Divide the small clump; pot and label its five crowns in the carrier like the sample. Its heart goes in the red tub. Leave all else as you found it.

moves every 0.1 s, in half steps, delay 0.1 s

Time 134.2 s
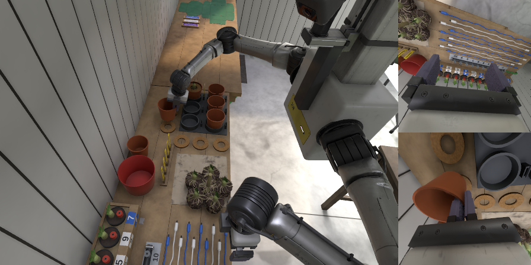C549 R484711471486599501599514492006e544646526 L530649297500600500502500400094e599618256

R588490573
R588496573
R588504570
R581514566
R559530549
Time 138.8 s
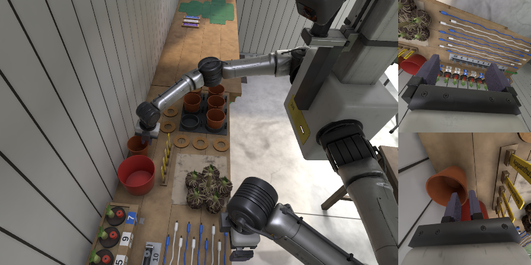C549 R453714417487599501599513492020e521652468 L530649297500600500502500400094e599618256

R497528498
R496540495
R495542497
R494538498
R494530501
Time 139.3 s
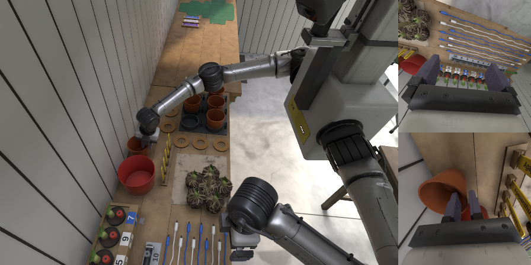C549 R452722416487599501599513492020e522656464 L530649297500600500502500400094e599618256

R497518501
hold
R500500500
R500498500500500500496
hold
hold
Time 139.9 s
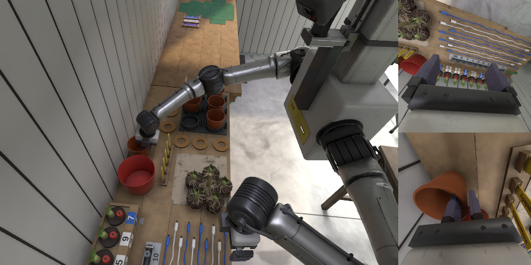C549 R452725416487599501599513492020e523659461 L530649297500600500502500400094e599618256

hold
R500500500500500500496
R500500500500500500496
R500500500500500500496
hold
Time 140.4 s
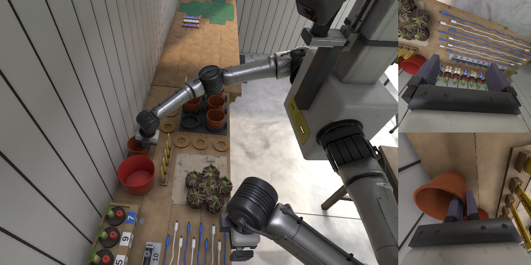C549 R452725416487599501599513492009e523659461 L530649297500600500502500400094e599618256

R500500500500500500497
hold
hold
R500490500e498488506
R500478500e494480508
R500468500
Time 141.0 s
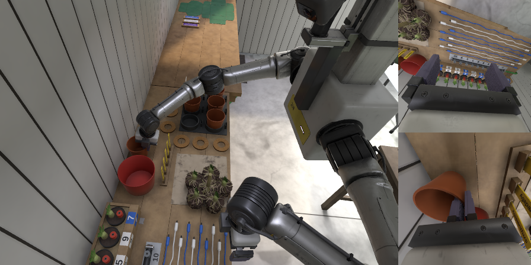C549 R452725416487599501599513492006e522658462 L530649297500600500502500400094e599618256

R500470500
R500480500
hold
hold
hold
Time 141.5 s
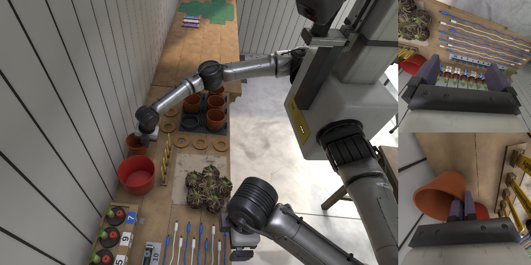C549 R452719416487599501599513492006e521654464 L530649297500600500502500400094e599618256

R515496517
R532490538
R552482566
R568478579
R576478584
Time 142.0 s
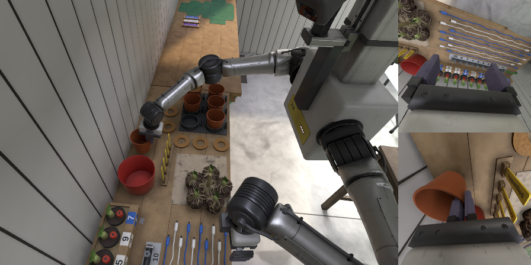C549 R458717423486599501599514492006e522653477 L530649297500600500502500400094e599618256

R578480585e535476624
R580480586
R581480585
R583484584
R583486581
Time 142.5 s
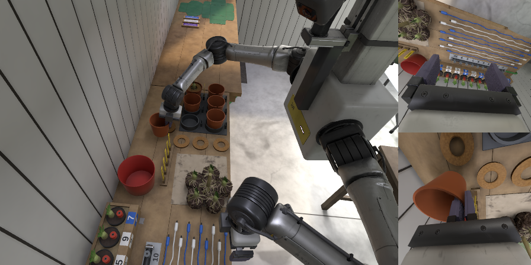C549 R477711445486599501599514492006e531648508 L530649297500600500502500400094e599618256

R586490581
R588496577
R592506571e572490579
R591516558e570496568
R574528533e549506542
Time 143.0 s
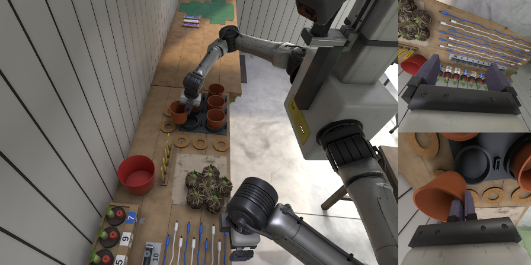C549 R500710464486599501599514492006e549646531 L530649297500600500502500400094e599618256

R552540508e523518515
R525544495e504518501
R510544499
R502538501
R500536500500500500514
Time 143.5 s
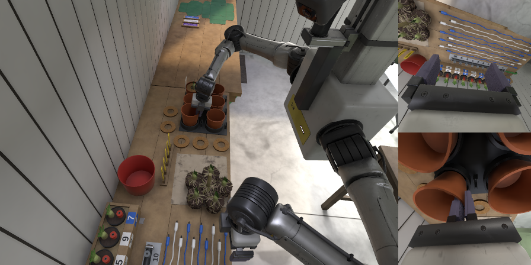C549 R511719468487599501599513492006e555649536 L530649297500600500502500400094e599618256

R498522499
hold
hold
hold
hold
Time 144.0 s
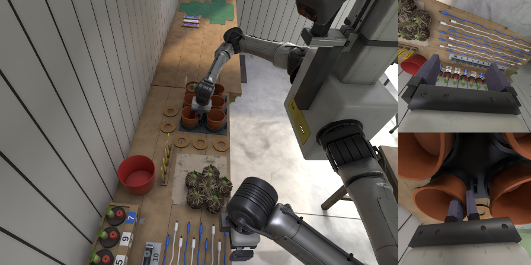C549 R511724468487599501599513492016e555651535 L530649297500600500502500400094e599618256

R500500500
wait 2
R503480499
R506458499
R504430501
R504414501
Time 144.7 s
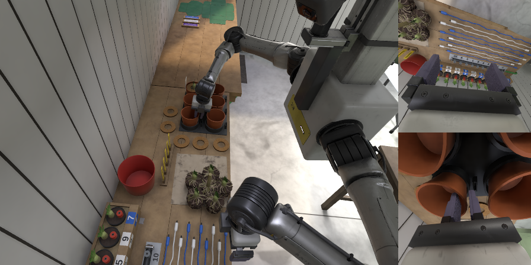C549 R512721468487599501599513492020e555650536 L530649297500600500502500400094e599618256

R500404500
R496408499e502454508
R494426501
R494448501
R497476501
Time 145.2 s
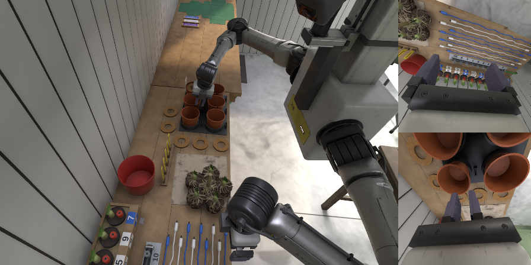C549 R512698468487599501599514492020e556640539 L530649297500600500502500400094e599618256

R500492500
R500500500
hold
B500501499
B500505492
B501512478
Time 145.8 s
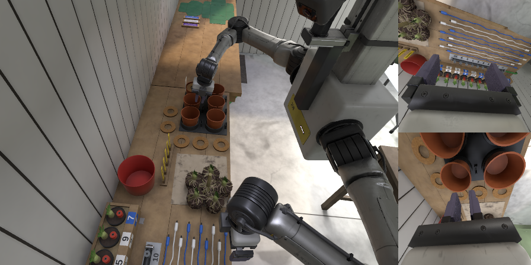C549 R511695468487599501599513492020e557638539 L530649297500600500502500400094e599618256

B502520461
B502528446
B501534435
B500538428
B498540425
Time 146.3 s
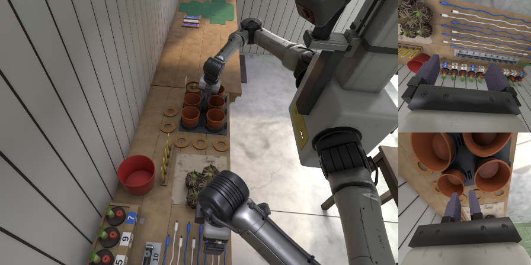C549 R521695473487599503597513478020e576638536 L514649301500600500488500401094e576618250

B496539427
B495535433
B494530442
B494523454
B495515469
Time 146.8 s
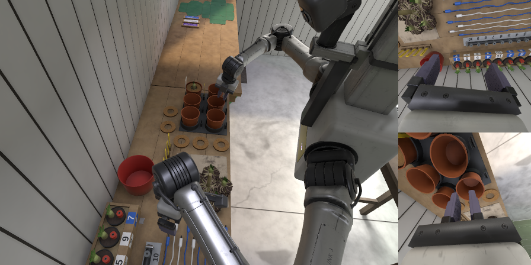C549 R540695477488599506589513456020e611638525 L494649310500600499465500406094e540618247

B498506486
hold
hold
hold
hold
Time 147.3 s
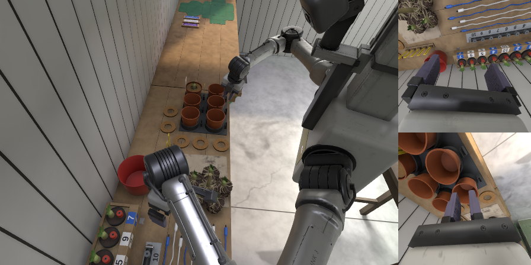C549 R547695477489599507585513450020e619638521 L489649315500600500458500409094e533618248

hold
hold
L509512516500494500460
L519526532500488500460
L532544553500480500460
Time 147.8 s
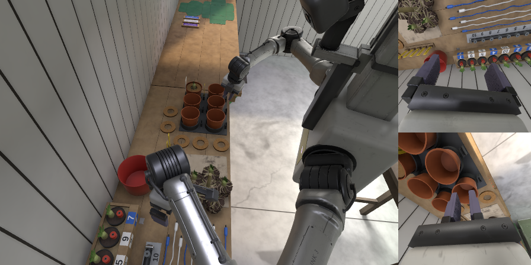C549 R547695477489599507586513450020e619638521 L490651317500600500461500408092e533618248

L541554565500474500460
L545560573500472500461
L546562576500472500500e457488539
L546562576501472498500e451498544
L546562576503472499500
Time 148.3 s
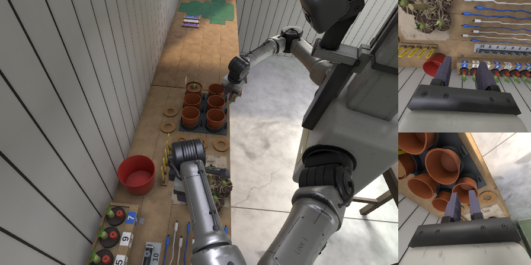C549 R547695477489599507586513450020e619638521 L501665334500600499483499402047e525614255

L546562576502470501500
L546562576500470500500
L546562576500470500500
L546560576503472499500
L546560576503472499500e446502599
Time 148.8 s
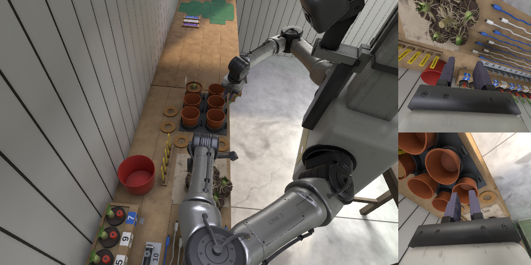C549 R547695477489599507585513450020e619638521 L513681353500600499509499400040e511612273

L543558572500474500500
L533546555500478500500
L522530539500484500500
L511514519503484499500
L503504507502482501500
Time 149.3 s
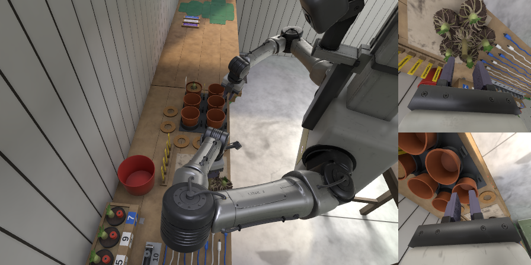C549 R547695477489599507586513450020e619639521 L521693368500600499528499404040e500615295

L500500500500472500500
L500500500500462500500
L500500500500454500500e500498500
L500500500500454500500
L500500500500466500500
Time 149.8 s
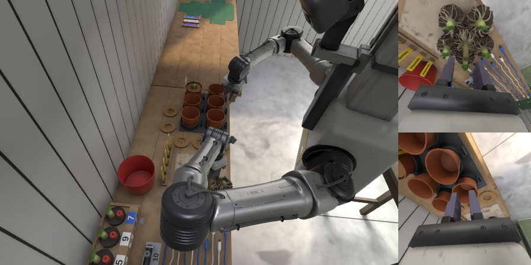C549 R547695477489599507586513450020e619639521 L522693368500600500556500417040e500616296

L500500500500478500500
L500500500500488500500
hold
hold
hold
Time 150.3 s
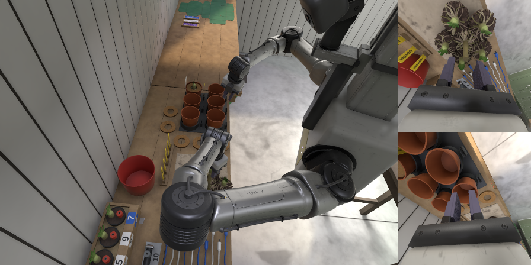C549 R547695477489599507585513450020e619638521 L521693368500600500568500427040e500616296

hold
L499516497500504500500
L499536497
L501550498500504500500
L500552500
L500548500e494552498
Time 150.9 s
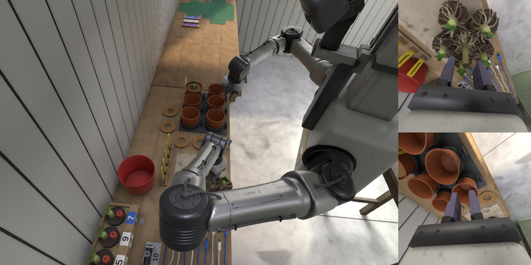C549 R547695477489599507585513450020e619639521 L522700368500600500566500425040e499620297

L500540500e496544499
L501524498e498524499
hold
hold
L500500500500500500460
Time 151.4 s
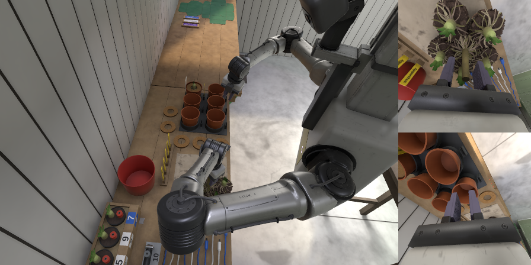C549 R547695477489599507586513450020e619639521 L521707368500600500566500425040e498627297

hold
L500500500
hold
hold
hold
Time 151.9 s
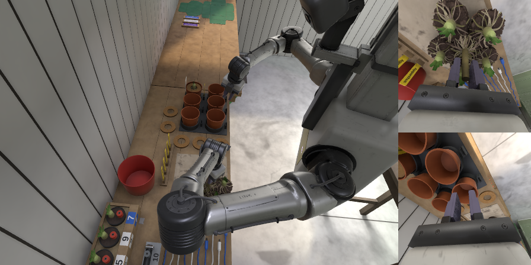C549 R547695477489599507586513450020e619639521 L522707368500600500566500425016e498627297

hold
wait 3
L499488502
L497476505
L490468519500506500500
L481470533502514501500
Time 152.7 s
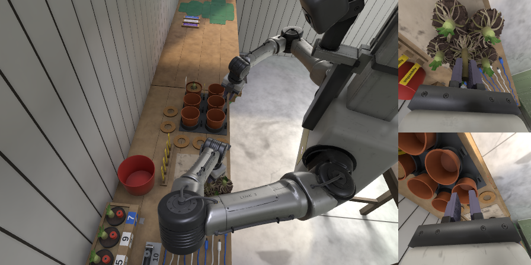C549 R548695477489599507586513450020e619639521 L522706368500600499566499424013e498627297

L479470539502514501500
R498502496500500500512 L482480534502514501500
R495506475493500503500 L490486519500518500500
R489512447487502506500 L494492506500526500500
R486518416481504507500 L498490499500544500500e502488501
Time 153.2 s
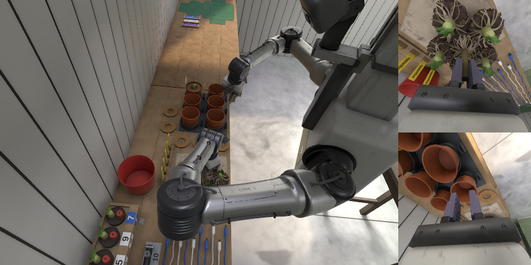C549 R547695474487599504585513449026e618639521 L518703375500600500553500415013e496624303

R480522393476504511500 L498490499500560500500e501484503
R476524384475504512500 L497490501500568500500e501484503
R476524384473504511500 L497490501502568501500e502484501
R476528384473504511500 L497492501502570501500
R475524382472504513500 L498490499500570500500
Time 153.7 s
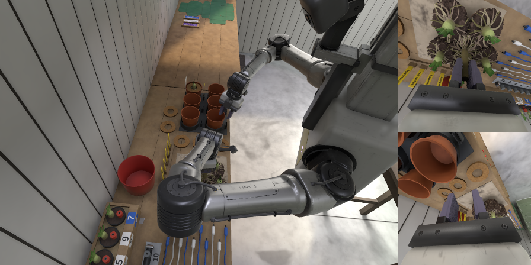C549 R542701447479596484582509444032e606647517 L518703375500600501501501400013e496622304

R475524382472504513500 L498490499500570500500
R475524382472504513500e447556457 L500490500500568500500e504490505
R474526384472504513500 L499490502499554502500e499484504
R473526386473504511500 L497492501500534500500e501486506
R467526394475504509500 L497500501500516500500e500496500
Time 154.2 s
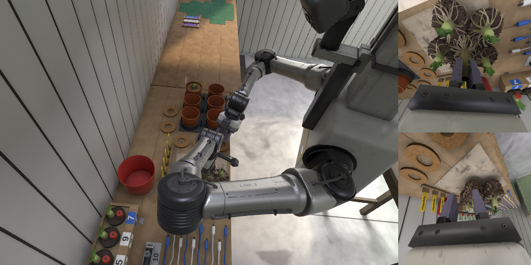C549 R536708416468587463579503439032e591661506 L518703375500600500447500415013e496621305

R466526406479502510500 L498508499
R466522432487502508500 L500512500
R471516457 L499510502500500500500
R480510480
R492504494500500500500 L497494501
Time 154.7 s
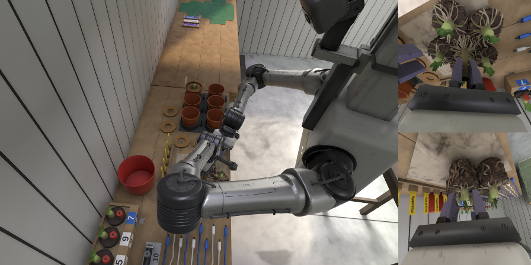C549 R529713398462580453578500438032e582674493 L518707375500600500444500417013e496623306

hold
hold
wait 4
R496500502
L497490501
hold
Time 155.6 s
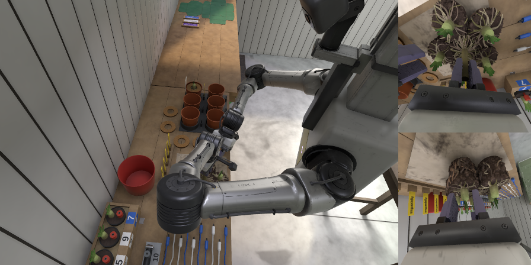C549 R528714398463580453578500438032e581674493 L518707375500600500444500417013e496623306

hold
R489506491
R482516481
R476520475
R476518472
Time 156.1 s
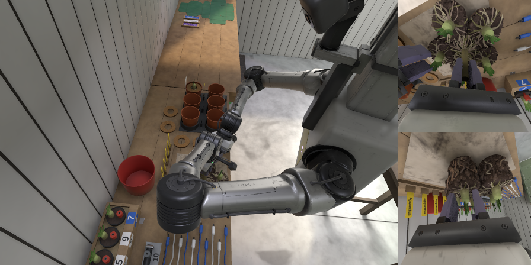C549 R525716395463580453578500438032e580675491 L518707375500600500444500417013e496623306

R474512473
R478508476
R486504486
hold
hold
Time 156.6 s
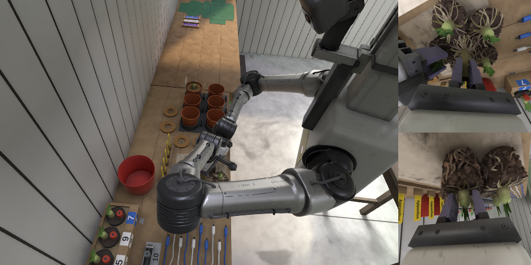C549 R521719390463580453578500438032e575678484 L518707375500600500444500417013e496623306

R500498500500500500497
hold
hold
R497500501
R497500501500500500497
hold
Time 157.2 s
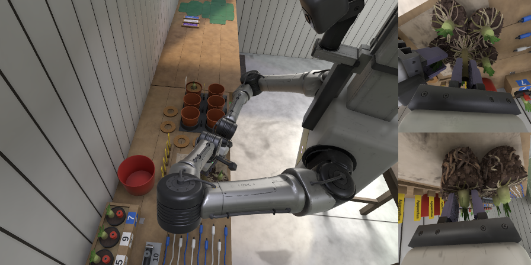C549 R521719390463580453578500438026e575678484 L518707375500600500444500417013e496623306

R498500499500500500497
hold
R498500499500500500497
hold
R499498502500500500497
